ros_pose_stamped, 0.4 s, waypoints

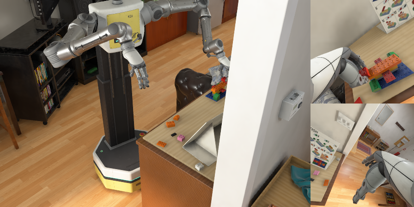R 660 -199 456, 0 0 -100, 100 0 0, 104, tips 9 -10 133, 25 112 135, 7 113 135, -11 113 131. L 450 574 116, 0 -1 -100, -97 -24 1, 25, tips 15 -29 134, 26 -70 136, 7 -71 135, -11 -47 60. Base. Camera 1774 -792 1187, -70 43 -57, 53 85 -2
right_pose: {position: {x: 0.6597, y: -0.1995, z: 0.4564}, orientation: {x: -0.707, y: -0.707, z: 0.001, w: 0.000}}
right_gripper: {position: 0.1037}
right_thumb: {thumb_x: 0.0088, thumb_y: -0.0100, thumb_z: 0.1331}
right_index: {index_x: 0.0249, index_y: 0.1122, index_z: 0.1349}
right_middle: {middle_x: 0.0065, middle_y: 0.1127, middle_z: 0.1353}
right_ring: {ring_x: -0.0114, ring_y: 0.1131, ring_z: 0.1313}
left_pose: {position: {x: 0.4503, y: 0.5744, z: 0.1162}, orientation: {x: 0.787, y: -0.617, z: 0.002, w: 0.007}}
left_gripper: {position: 0.0254}
left_thumb: {thumb_x: 0.0151, thumb_y: -0.0291, thumb_z: 0.1339}
left_index: {index_x: 0.0257, index_y: -0.0701, index_z: 0.1357}
left_middle: {middle_x: 0.0069, middle_y: -0.0714, middle_z: 0.1349}
left_ring: {ring_x: -0.0108, ring_y: -0.0469, ring_z: 0.0602}
base: {forward: 0.0000, left: 0.0000, turn_left: 0.000}

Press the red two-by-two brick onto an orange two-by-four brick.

right_pose: {position: {x: 0.6596, y: -0.1995, z: 0.4565}, orientation: {x: -0.707, y: -0.707, z: 0.001, w: 0.000}}
left_pose: {position: {x: 0.4526, y: 0.5746, z: 0.1100}, orientation: {x: 0.794, y: -0.607, z: 0.008, w: 0.004}}
left_gripper: {position: 0.0105}
left_thumb: {thumb_x: 0.0176, thumb_y: -0.0632, thumb_z: 0.1209}
left_index: {index_x: 0.0230, index_y: -0.0514, index_z: 0.1295}
left_middle: {middle_x: 0.0061, middle_y: -0.0558, middle_z: 0.1287}
left_ring: {ring_x: -0.0108, ring_y: -0.0470, ring_z: 0.0602}
